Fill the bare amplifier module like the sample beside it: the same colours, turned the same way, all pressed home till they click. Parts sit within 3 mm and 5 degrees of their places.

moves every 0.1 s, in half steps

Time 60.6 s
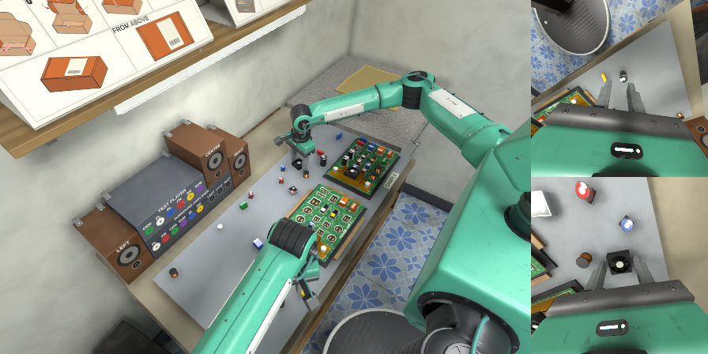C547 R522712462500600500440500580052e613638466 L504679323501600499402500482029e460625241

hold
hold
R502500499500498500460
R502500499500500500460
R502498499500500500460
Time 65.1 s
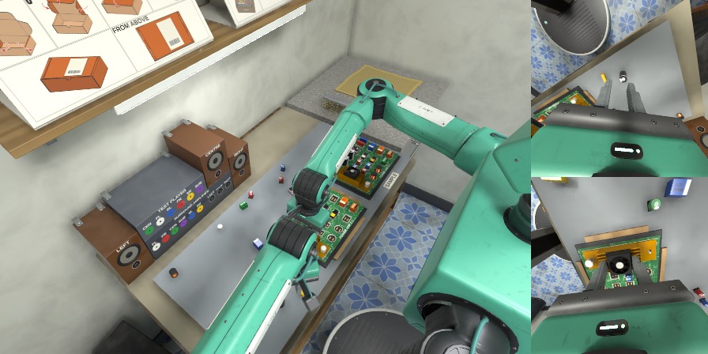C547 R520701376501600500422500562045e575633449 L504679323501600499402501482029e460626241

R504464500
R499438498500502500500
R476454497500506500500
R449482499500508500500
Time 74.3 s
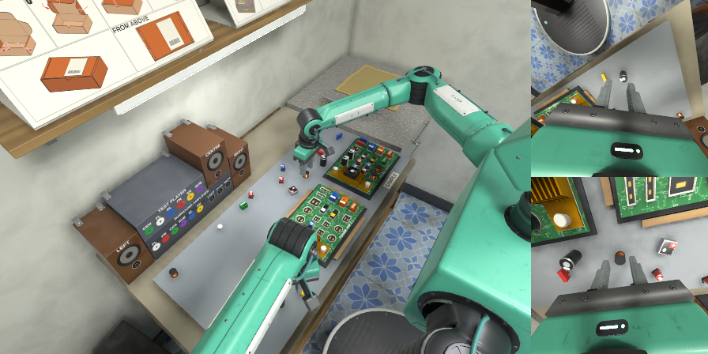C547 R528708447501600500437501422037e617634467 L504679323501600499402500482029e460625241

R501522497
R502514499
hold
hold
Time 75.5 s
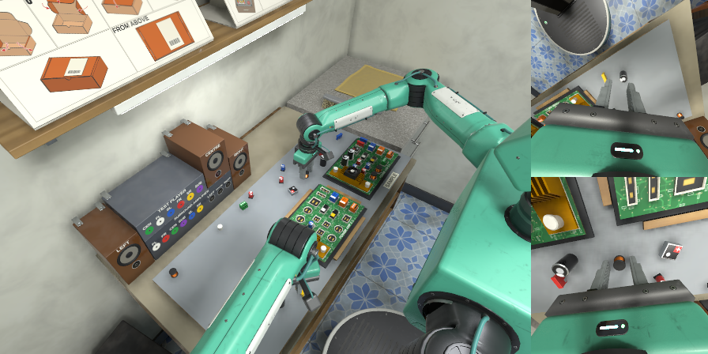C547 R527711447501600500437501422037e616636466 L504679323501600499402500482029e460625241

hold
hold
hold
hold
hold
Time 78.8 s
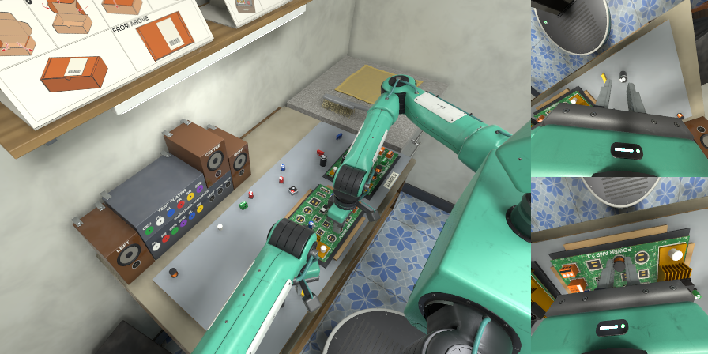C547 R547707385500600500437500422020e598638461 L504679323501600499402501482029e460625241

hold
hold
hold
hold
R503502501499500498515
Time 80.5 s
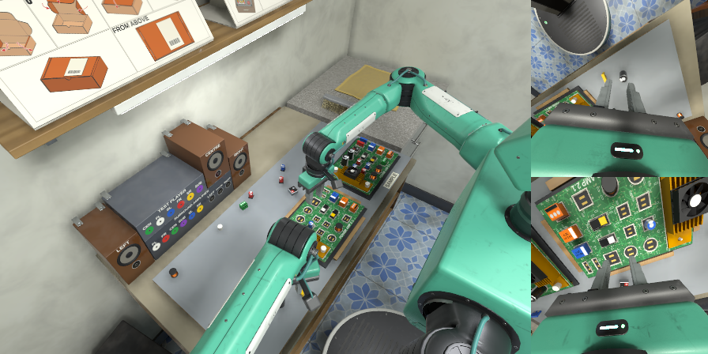C547 R527699410501600499422500438035e603632463 L504679323501600499402500482029e460625241

R426506598501524502500
R436524586501520502500
R452550566503516501500
R473552538503510501500
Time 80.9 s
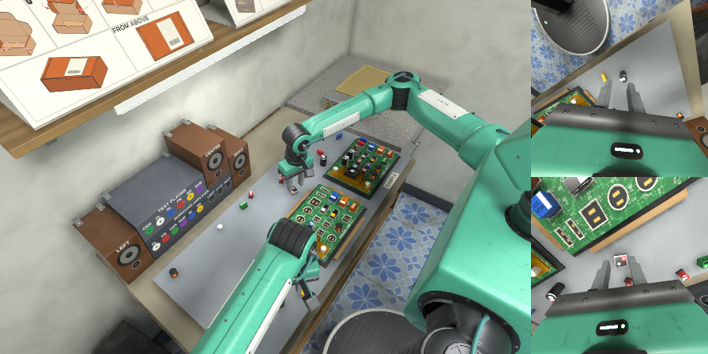C547 R515707427501600500414501449035e600635462 L504679323501600499402500482029e460625241

R489526513501504502500
hold
hold
hold
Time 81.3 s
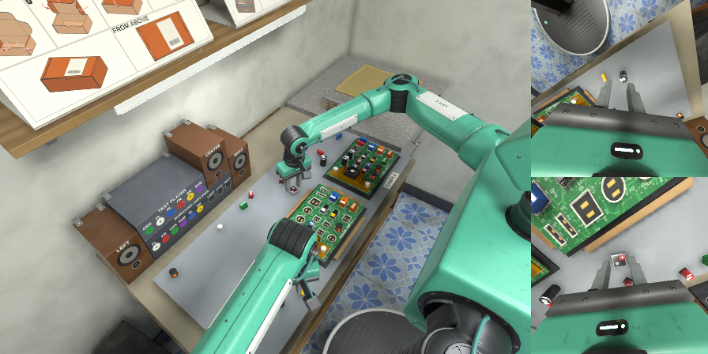C547 R514708428500600500413500450035e599637462 L504679323501600499402500482029e460625241

R503508501500500500507
R503518501
R503516498
R503510498
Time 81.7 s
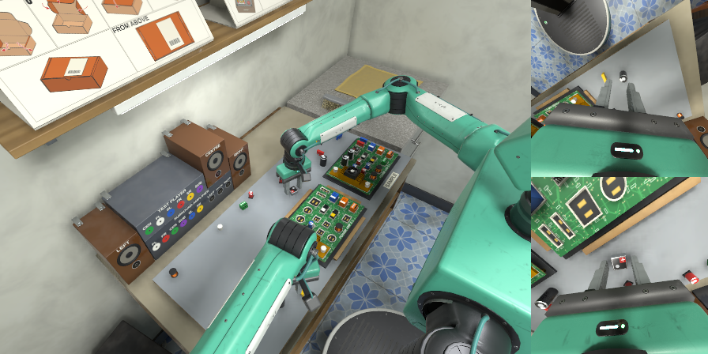C547 R514712428501600500413500450042e599639462 L504679323501600499402501482029e460625241

hold
R502500499
hold
hold
R502498499500500500460
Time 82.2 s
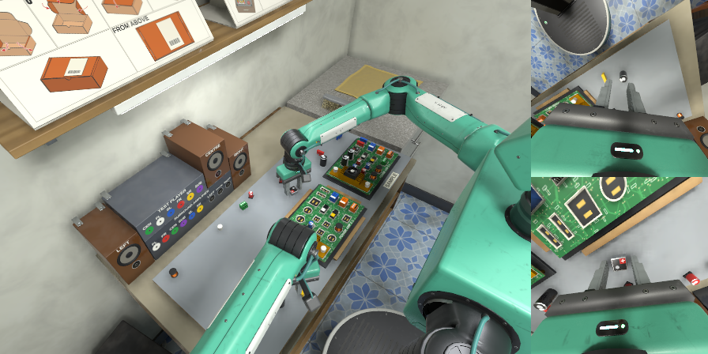C547 R514712428501600500413500450041e599639462 L504679323501600499402501482029e460625241

R502498499500500500460
R502498499500500500468
hold
R507478496500510500500
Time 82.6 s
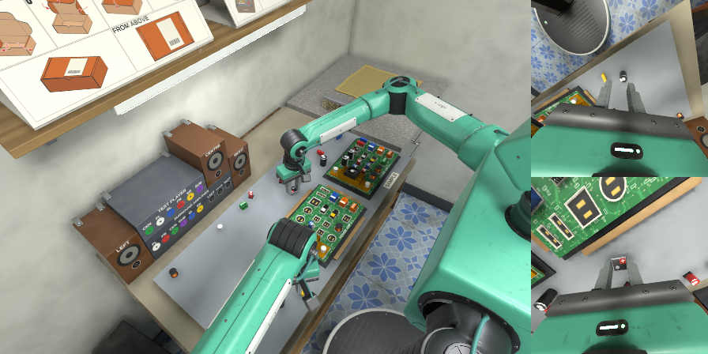C547 R514712428501600500413501451027e599639462 L504679323501600499402501482029e460625241

R516442487500528500500
R526434476500548500500
R537462468500564500500
R541490463500574500500
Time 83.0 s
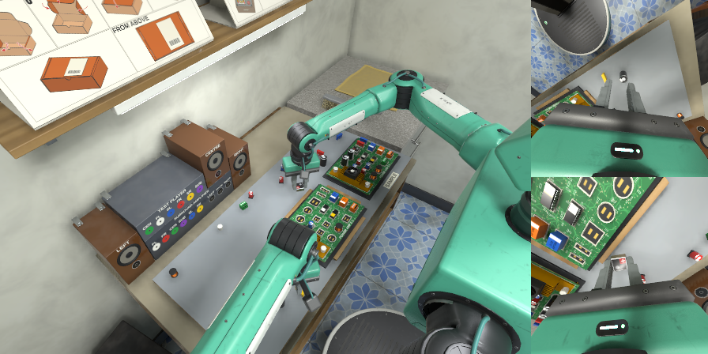C547 R520702422500600500401500489027e603635463 L504679323501600499402501482029e460625241

R541500463500578500500
R541500463500580500500
R541500463500580500500e511500503
R536504466500570500500
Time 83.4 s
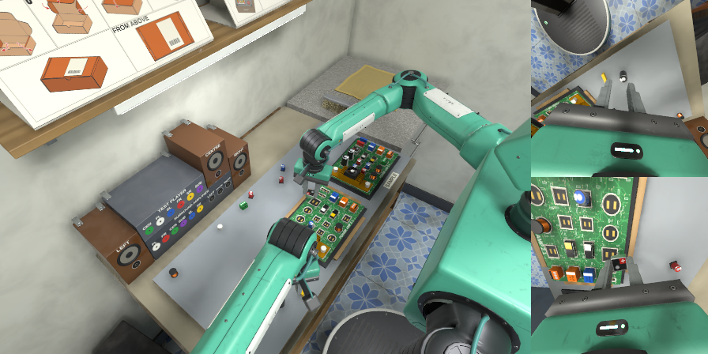C547 R529702415500600501411500546027e606636464 L504679323501600499402501482029e460625241

R528512476500552500500
R517514486499530498500
R508508493497512499500
hold
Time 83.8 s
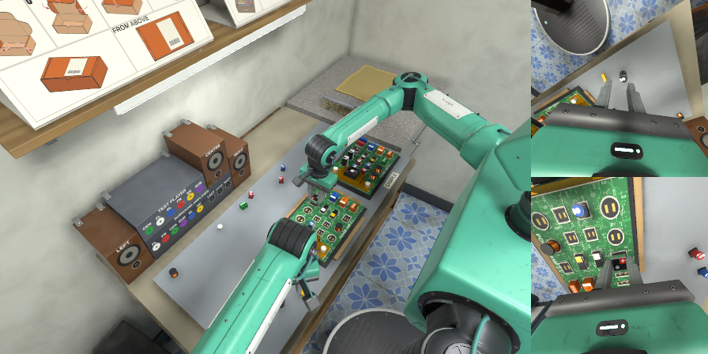C547 R532705412501600499422501562027e607637464 L504679323501600499402501482029e460625241

hold
R503504501
R503512501
R502514499
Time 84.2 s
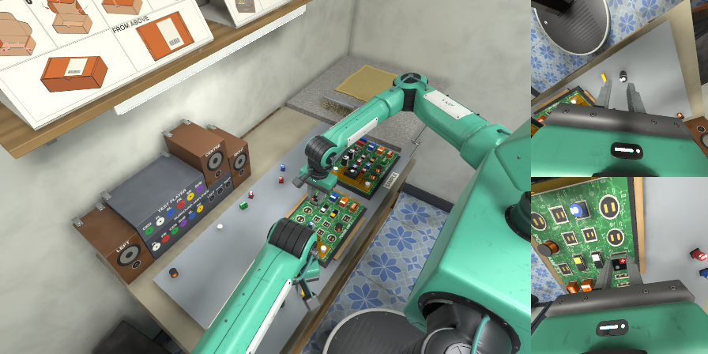C547 R532706412501600499422501562027e608638464 L504679323501600499402500482029e460625241

R502514499
R502524499
R502536499
R503540501
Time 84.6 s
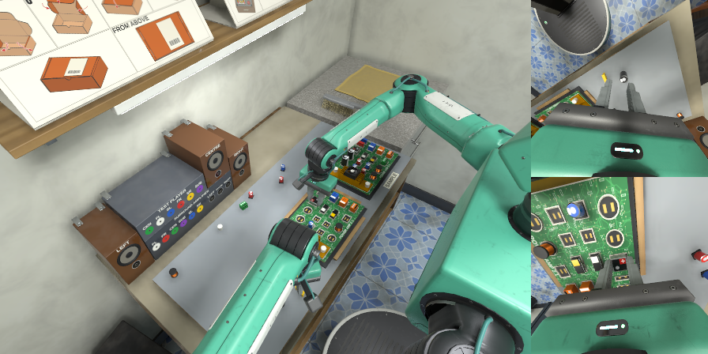C547 R531708412500600500422500562027e607639464 L505679322500600500402500482029e460625241

R502534499
R503518501
R503506501
R502502499500500500500
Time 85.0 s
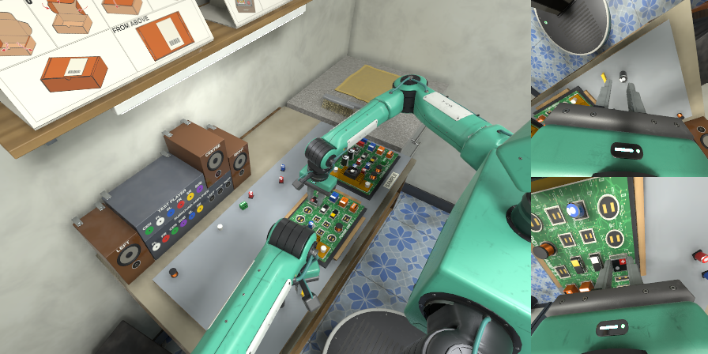C547 R531708412500600500422500562027e607640464 L504679323501600499402501482029e460625242

hold
hold
hold
R502502499500500500510
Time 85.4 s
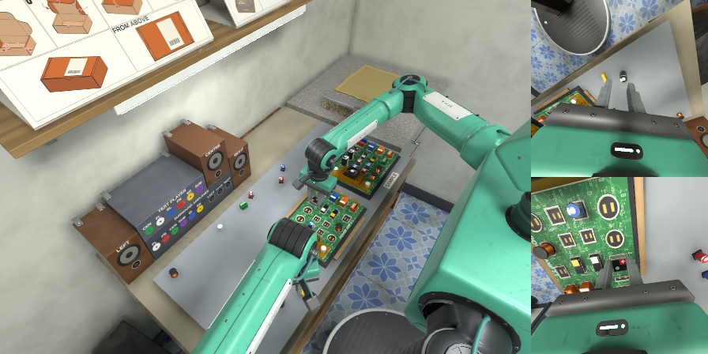C547 R531708412500600500422500562029e607640464 L504679323501600499402500482029e460625241

R502502499500500500506
R502496499
R502472499
R500452504500502500500
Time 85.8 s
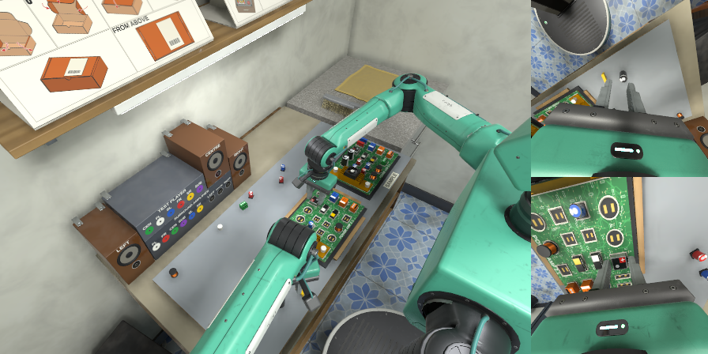C547 R531705412500600500422500562033e607639464 L504679323501600499402501482029e460625241

R490462524500506500500
R475486546500512500500
R458498573500520500500
R449500593500524500500
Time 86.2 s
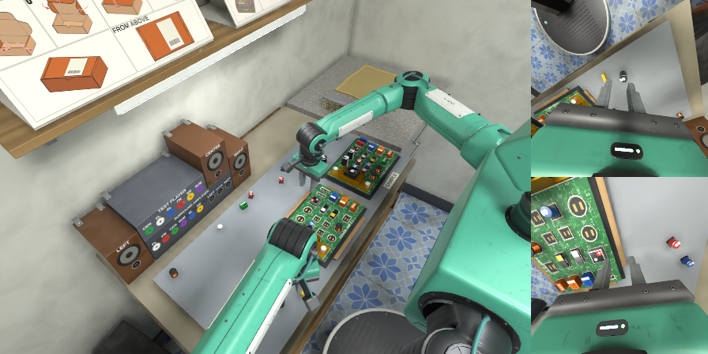C547 R524702424500600499430501571033e608637465 L504679323501600499402500482029e460625241

R446500601500526500500
R444498602500526500500
R444498600501526502500e470494491
R446500596503526501500
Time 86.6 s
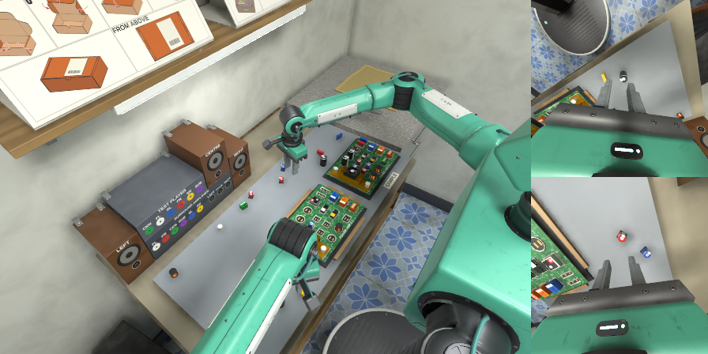C547 R512702447501600499445501584033e604636463 L504679323501600499402500482029e460625241

R458516576503520501500
R471532551501514502500
R487526526
hold
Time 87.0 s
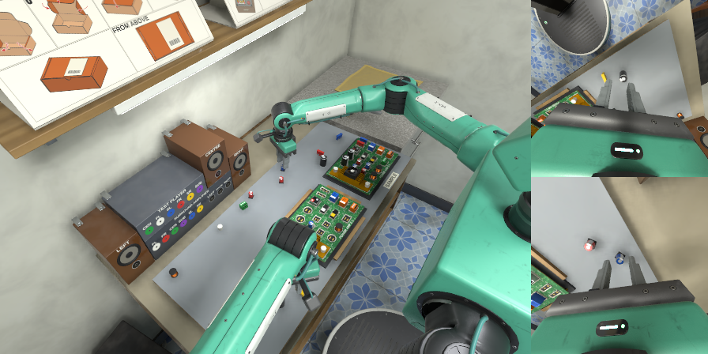C547 R506707457500600499453501588033e599639461 L504679323501600499402500482029e460625241

hold
hold
R503512501502500499493
R503524501
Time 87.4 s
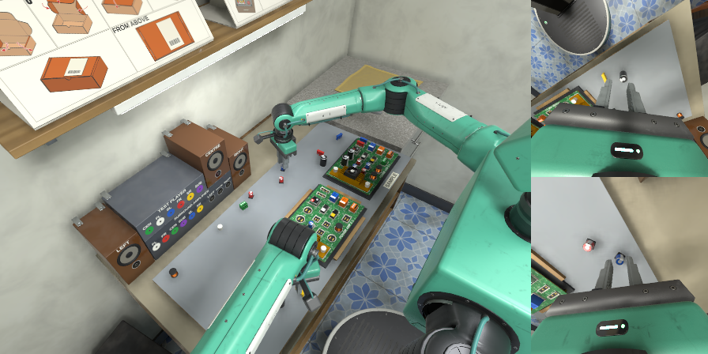C547 R506707456500600500453500588026e599639461 L504679323501600499402500482029e460625241

R503524498500498500500
R503514498
R502504499
hold
hold
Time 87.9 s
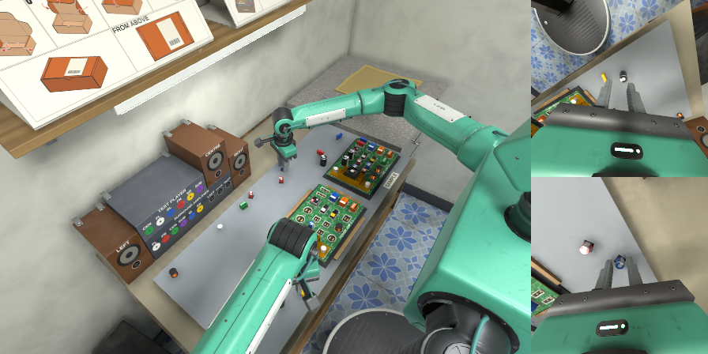C547 R506711456501600500452500588026e598641461 L504679323501600499402500482029e460625241

hold
R502498499500500500474
hold
hold
hold
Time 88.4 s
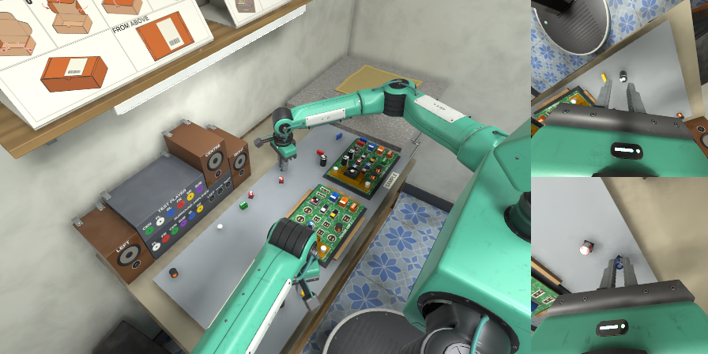C547 R506711456501600500452500588014e598641461 L504679323501600499402500482029e460625241

R508478489500490500500
R514440472500470500500
R524428452501444502500
R535450435500424500500
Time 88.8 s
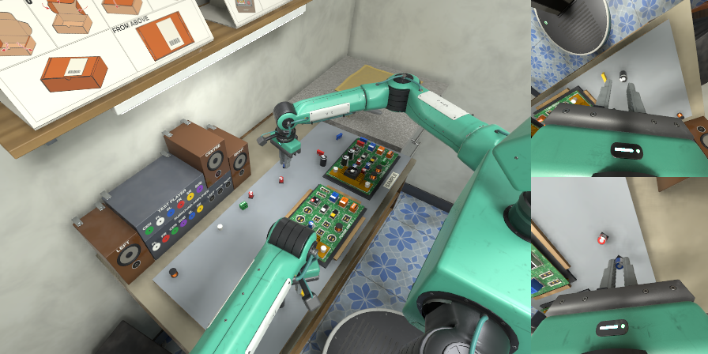C547 R509702451500600500433500574014e601636463 L504679323501600499402501482029e460625241

R539476426499414498500
R538490424499410498500
R537498422500410500500
R537500422500410500500e503496501
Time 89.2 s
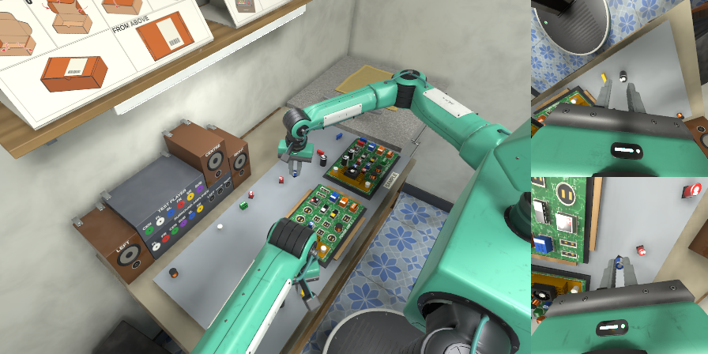C547 R517699434500600501401500517014e605635464 L504679323501600499402501482029e460625241

R539500421499410498500e497494499
R539498421499410498500
R537500422497408499500
R538498424498408501500
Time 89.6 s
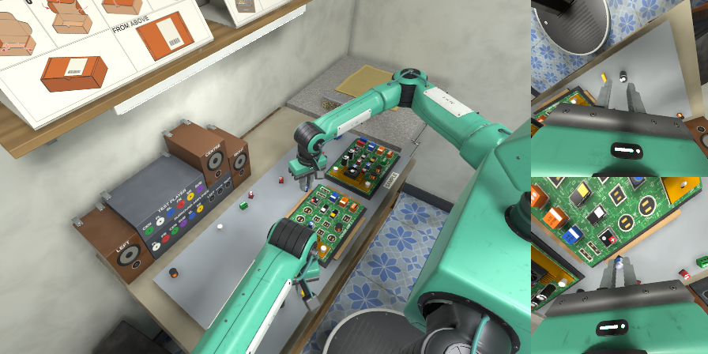C547 R525699417500600500413500450014e605634464 L504679323501600499402501482029e460625241

R540498423500410500500
R540498423500410500500
R537498422500410500500e475494491
R537500422500410500500e468490488
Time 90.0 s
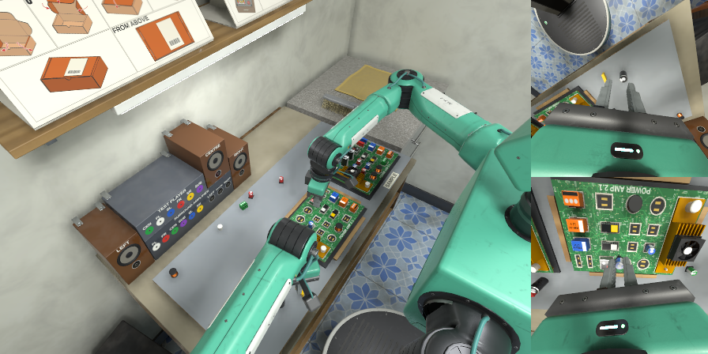C547 R533699400500600500465500406014e601634463 L504679323501600499402501482029e460625241

R534510433499422498500e471502489
R526528449499440498500
R516532471500464500500
R508516489
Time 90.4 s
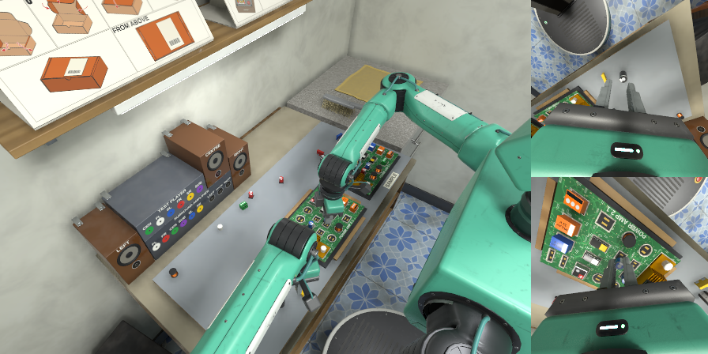C547 R538703389501600500511500401014e596636461 L504679323501600499402501482029e460625241

R503500498500498500500
hold
hold
R502506499 Le499510498
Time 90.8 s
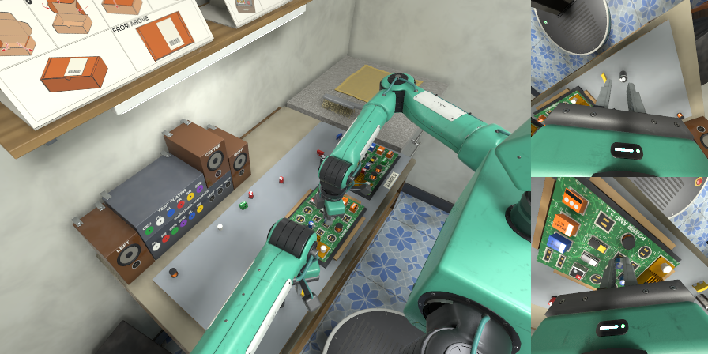C547 R538704389501600500512500401014e596636460 L504679323501600499402501482029e460625241

R503512501
R503510501
R500510500
R502522499
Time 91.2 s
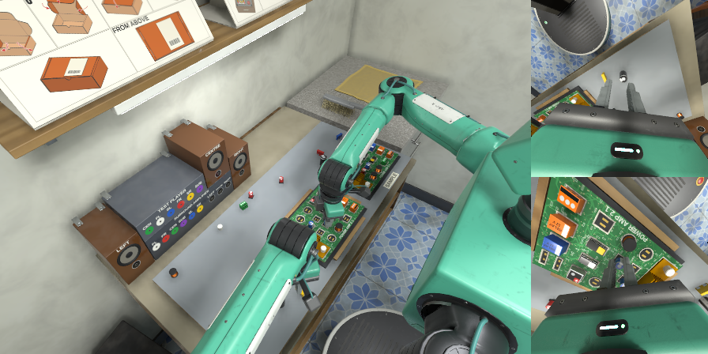C547 R538707389501600500512500401014e596638460 L504679323501600499402501482029e460626241

R503530501
R503530501
R503526501
R504514500
